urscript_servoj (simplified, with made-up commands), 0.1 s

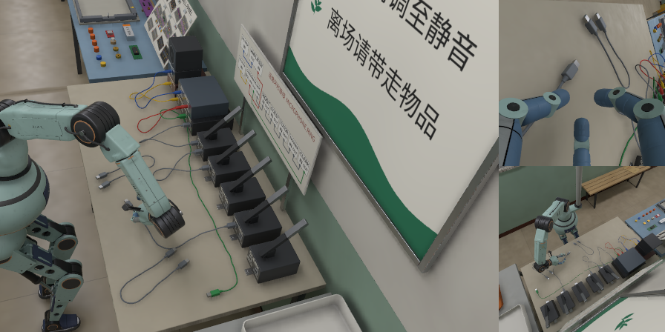R joints 46 55 78 -148 -93 76, 347 -228 67, -14 82 -56, 80 43 43, 32, tips 0 -24 147, 20 12 147, -21 12 147. Torso joints 258. Base. Camera 128 -1348 1358, 34 64 -69, 93 -36 13
servoj([0.7981, 0.9674, 1.3673, -2.5822, -1.6268, 1.3331])
rq_move(198)
set_thumb([0.000, -0.024, 0.147])
set_index([0.020, 0.012, 0.147])
set_middle([-0.021, 0.012, 0.147])
set_torso([0.258])
set_base([0.000, 0.000, 0.0000])

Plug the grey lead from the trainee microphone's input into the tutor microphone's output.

servoj([0.7548, 0.9664, 1.4296, -2.6839, -1.5939, 1.2450])
rq_move(199)
set_index([0.020, 0.012, 0.146])
set_middle([-0.021, 0.012, 0.146])
set_base([0.000, 0.000, 0.0001])
